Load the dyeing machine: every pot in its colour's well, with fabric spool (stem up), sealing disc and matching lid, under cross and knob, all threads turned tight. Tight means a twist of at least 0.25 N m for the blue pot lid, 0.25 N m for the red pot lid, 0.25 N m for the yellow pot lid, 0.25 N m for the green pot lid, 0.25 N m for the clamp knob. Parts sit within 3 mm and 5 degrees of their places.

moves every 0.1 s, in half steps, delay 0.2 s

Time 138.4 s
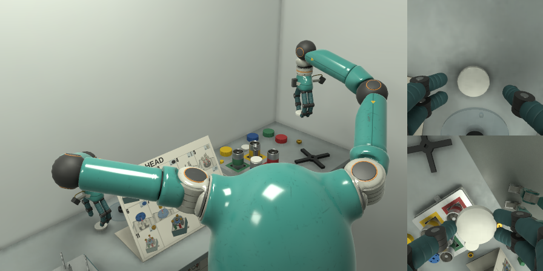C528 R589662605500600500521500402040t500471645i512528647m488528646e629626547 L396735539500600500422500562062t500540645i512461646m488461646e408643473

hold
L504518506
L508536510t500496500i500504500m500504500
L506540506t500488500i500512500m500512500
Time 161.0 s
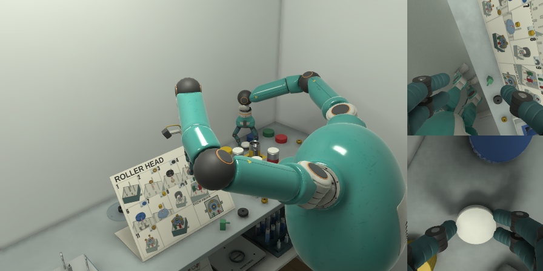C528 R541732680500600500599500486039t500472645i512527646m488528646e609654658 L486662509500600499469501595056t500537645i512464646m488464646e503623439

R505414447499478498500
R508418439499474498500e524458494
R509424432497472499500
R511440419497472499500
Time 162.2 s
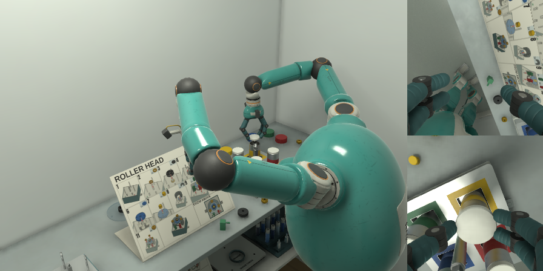C528 R546705638501600500594499535039t500472645i512527646m488528646e617640656 L486662509500600499469501595056t500537645i512464646m488464646e503623439

hold
R503506496499500503500
R503514494499500507500
R503516496
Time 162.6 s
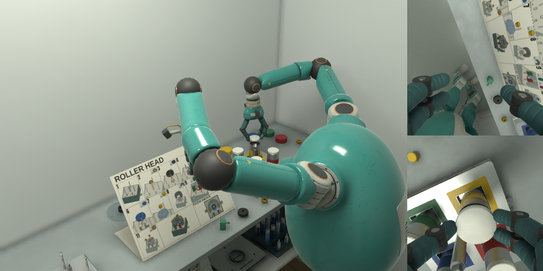C528 R546706637501600500594499535039t500472645i512527646m488528646e617641657 L486662509500600499469501595056t500537645i512464646m488464646e503623439

R502516499
R500516500
R500514500
hold
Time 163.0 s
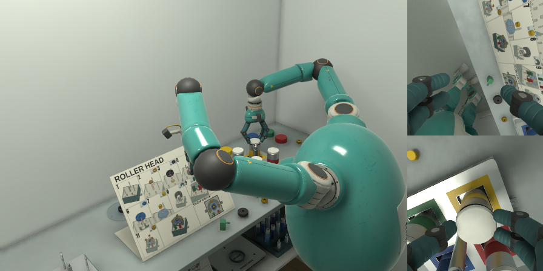C528 R546710637499600500594501535039t500472645i512527646m488528646e618642657 L486662509500600499469501595056t500537645i512464646m488464646e503623439

R500502500
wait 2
Rt500505499i500496500m500496500
Rt500499500i500499500m500499500
Rt500498500i500501500m500501500
R500500500t500497500i500503500m500503500
R500482500t500497500i500504500m500504500
R502464508t500493500i500508500m500507500e509482495
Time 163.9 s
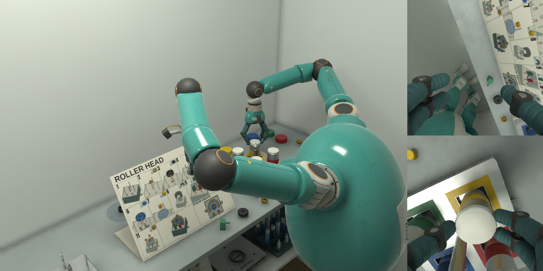C528 R546710637499600500594501535042t500469645i512529647m488529646e618642657 L486662509500600499469501595056t500537645i512464646m488464646e503623439

R512462539501504502500t500494500i500506500
R523472572500510500500t500497500i500504500m500504500
R531482590499512498500t500491500i500510500m500510500
R531486595500510500500t500491500m500510500
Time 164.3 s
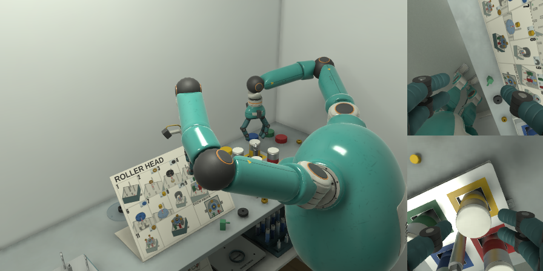C528 R548704642498600500594502533055t500463645i512535647m488535646e623640656 L486662509500600499469500595056t500537645i512464646m488464646e503623439

R532490597500510500500i500508500
R532494597502512499500t500496500
R532502597502512499500
R532512597502510499500
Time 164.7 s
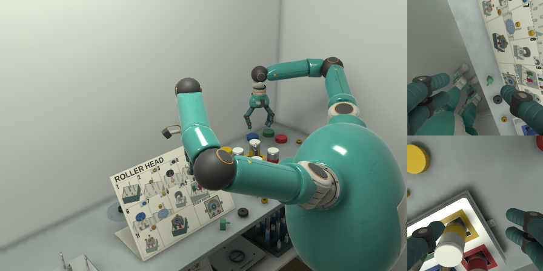C528 R555701663499600499597501525072t500455645i512544647m488544647e630640656 L486662509500600499469501595056t500537645i512464646m488464646e503623439

R533524594500512500500
R532530592500512500500e495504503
R531538590502512499500
R529542587503510501500
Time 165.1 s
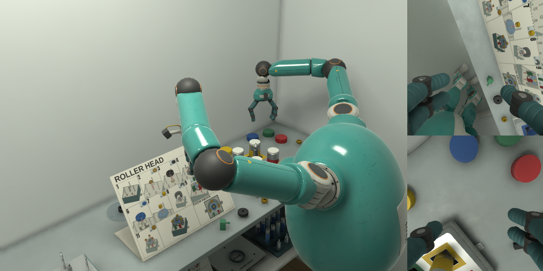C528 R562704684499600499599501516073t500454645i512544647m488545646e631642656 L486662509500600499469500595056t500537645i512464646m488464646e503623439

R530550584502510499500
R527552583502512499500
R524558578503510501500
R523564567503508501500
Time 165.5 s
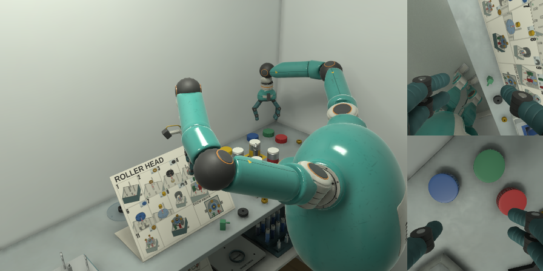C528 R569714703500600499600500508073t500454645i512544647m488545646e626647658 L486662509500600499469501595056t500537645i512464646m488464646e503623439

R517560543502506499500
R507548521
R502526508
hold
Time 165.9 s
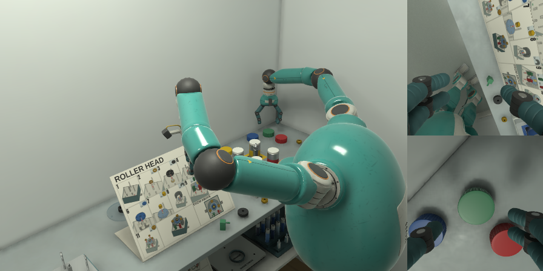C528 R573727715500600499600500502073t500454645i512544647m488545646e619655659 L486662509500600499469501595056t500537645i512464646m488464646e503623439

hold
hold
hold
hold
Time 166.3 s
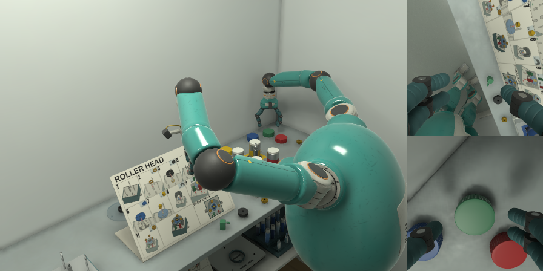C528 R573729716500600500600500502073t500454645i512544647m488545646e619656659 L486662509500600499469501595056t500537645i512464646m488464646e503623439

R498514496
R499528494
R499536494
R500536496t500505500i500496500m500496500
R499532498t500512500i500488500m500488500
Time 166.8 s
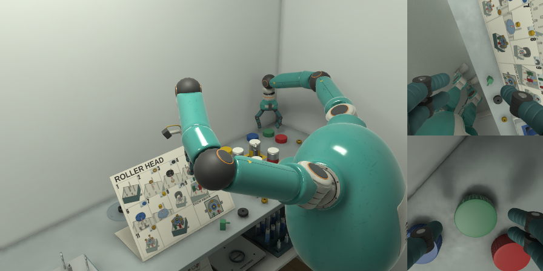C528 R573733715500600500600500502073t500454645i512544647m488545646e619657659 L486662509500600499469501595056t500537645i512464646m488464646e503623439

R500526500t500512500m500488500
R500516500t500511500i500489500m500488500
Rt500506499i500495499m500495499
Rt500515497i500489498m500489498
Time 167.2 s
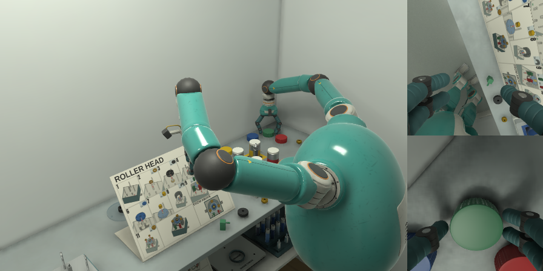C528 R573739715500600500600500502054t500465645i512535647m488535647e618660660 L486662509500600499469501595056t500537645i512464646m488464646e503623439

Rt500524493i500482496m500482496
Rt500525492i500481495m500481496
Rt500525492i500480495m500480495
Rt500524493i500481496m500481496
Rt500522494i500482496m500482496
hold
Rt500521494i500483496
R500496500m500483497
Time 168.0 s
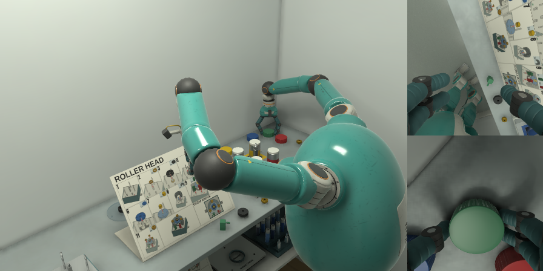C528 R573739715500600500600500502049t500467645i512533646m488533646e618660660 L486662509500600499469501595056t500537645i512464646m488464646e503623439

R500478500
R499456498501498502500
R491438484501486502500t500520495
R481428465500470500500
R471430443498452501500
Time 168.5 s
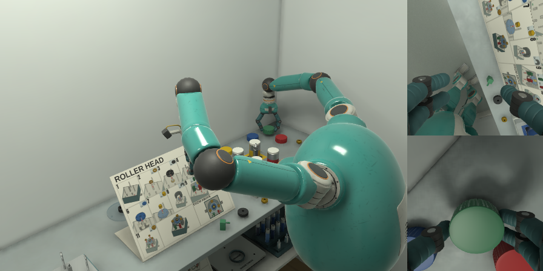C528 R572731714499600500600501507049t500467645i512533646m488533646e621655659 L486662509500600499469501595056t500537645i512464646m488464646e503623439

R465436428498438501500
R463440422498434501500e520462491
R460440422497432499500i500484497m500484497
R460444422497432499500
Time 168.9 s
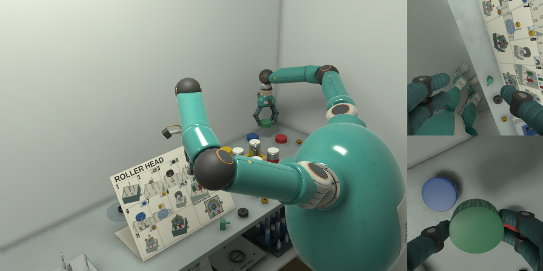C528 R565717699499600501588501547049t500467645i512533646m488533646e627647658 L486662509500600499469501595056t500537645i512464646m488464646e503623439

R461446419498432501500
R460452417498430501500
R458458414498428501500
R456466410497428499500
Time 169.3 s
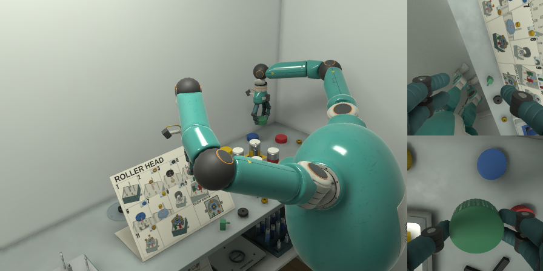C528 R557705681499600501552500585049t500467645i512533646m488533646e627643657 L486662509500600499469501595056t500537645i512464646m488464646e503623439

R455472408497430499500
R454480407498428501500e465490498
R455484408498428501500e458490498
R454490407499430498500e451494497
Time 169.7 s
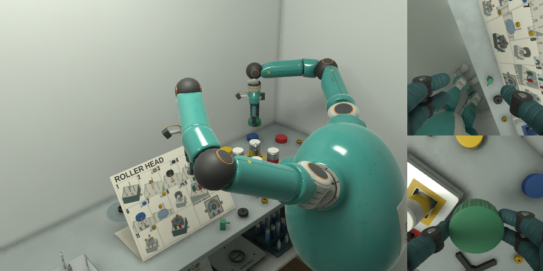C528 R547699661499600501500499600049t500467645i512533646m488533646e621641657 L486662509500600499469501595056t500537645i512464646m488464646e503623439

R453496405499430498500e444498496
R453496405498430501500e442498493
R456504406497432499500e436502491
R455504408498432501500
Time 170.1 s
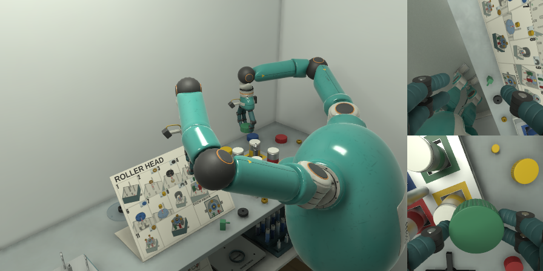C528 R537697640500600502449499586049t500467645i512533646m488533646e609640656 L486662509500600499469501595056t500537645i512464646m488464646e503623439

R460508413497436499500
R468506433500452500500
R479504457500470500500
R491502480498484501500
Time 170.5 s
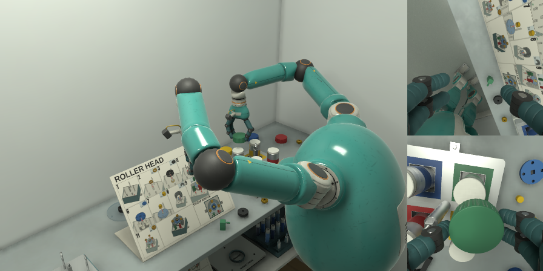C528 R528698622500600502416499555049t500467645i512533646m488533646e595641653 L486662509500600499469501595056t500537645i512464646m488464646e503623439

R497500495
hold
hold
R500508500501494502500
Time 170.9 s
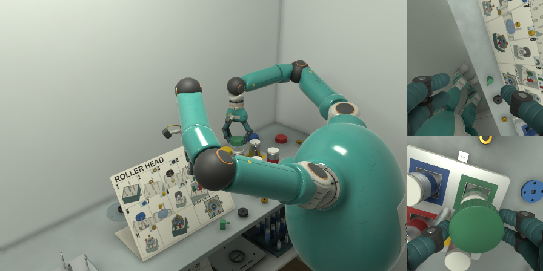C528 R527699620500600502412499548049t500467645i512533646m488533646e593641652 L486662509500600499469501595056t500537645i512464646m488464646e503623439

R502516499501486502500
R505524497504480503500
R505528497504478503500
R504526498501484502500
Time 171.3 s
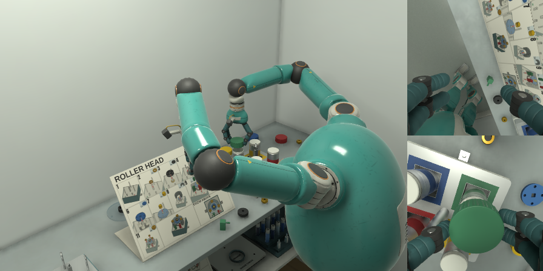C528 R527702619498600503408497540049t500467645i512533646m488533646e594643653 L486662509500600499469501595056t500537645i512464646m488464646e503623439

R500520500501492502500
R500520500
R500520500e497502499
R500520500
